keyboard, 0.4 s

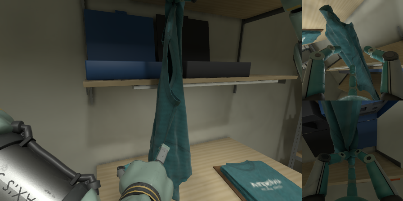R 57 -202 448, -35 24 91, -77 -63 -13, 5, tips 0 -17 143, 10 -6 147, -4 -1 146. L 2 234 315, 11 30 95, -99 0 11, 65, tips 0 41 146, 35 -20 147, -35 -20 147. Base. Head -21 12. Camera 598, 0 21 98, 100 0 0

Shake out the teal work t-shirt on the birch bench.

R> z34 L> d17 r16 w35 q1
